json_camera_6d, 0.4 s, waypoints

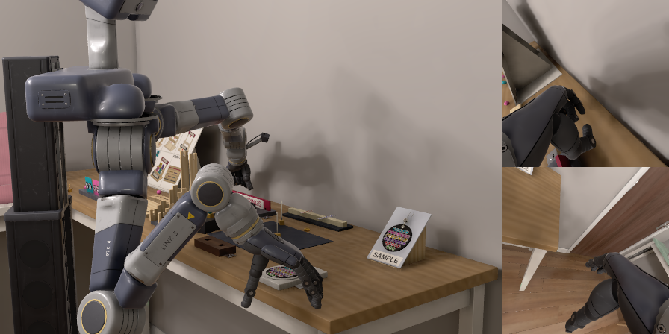R 51 231 1217, 1 98 18, 99 -3 10, 96, tips 15 -12 123, 21 106 124, 4 106 125, -13 107 122, -28 104 102. L -9 77 2337, 29 92 25, 30 16 -94, 10, tips 17 -29 106, 18 -65 107, 6 -44 74, -10 -40 66, -22 -39 60. Base. Camera 528, -2 -98 -18
{"right": {"position": [0.051, 0.231, 1.217], "rotation": [-0.105, -0.177, 0.979, 0.994, -0.032, 0.101], "gripper": 0.096, "thumb": [0.015, -0.012, 0.123], "index": [0.021, 0.106, 0.124], "middle": [0.004, 0.106, 0.125], "ring": [-0.013, 0.107, 0.122], "little": [-0.028, 0.104, 0.102]}, "left": {"position": [-0.009, 0.077, 2.337], "rotation": [0.908, -0.350, 0.230, 0.300, 0.158, -0.941], "gripper": 0.010, "thumb": [0.017, -0.029, 0.106], "index": [0.018, -0.065, 0.107], "middle": [0.006, -0.044, 0.074], "ring": [-0.010, -0.040, 0.066], "little": [-0.022, -0.039, 0.060]}, "base": [0.000, 0.000, 0.000]}

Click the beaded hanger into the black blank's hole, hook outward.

{"right": {"position": [0.053, 0.233, 1.214], "rotation": [-0.105, -0.179, 0.978, 0.994, -0.032, 0.101], "gripper": 0.096, "thumb": [0.015, -0.012, 0.123], "index": [0.021, 0.106, 0.124], "middle": [0.004, 0.106, 0.125], "ring": [-0.013, 0.107, 0.122], "little": [-0.028, 0.104, 0.102]}, "left": {"position": [-0.007, 0.076, 2.334], "rotation": [0.908, -0.349, 0.230, 0.300, 0.161, -0.940], "gripper": 0.010, "thumb": [0.017, -0.029, 0.107], "index": [0.018, -0.064, 0.108], "middle": [0.006, -0.044, 0.074], "ring": [-0.010, -0.040, 0.066], "little": [-0.021, -0.039, 0.059]}, "base": [-0.007, 0.013, 0.000]}
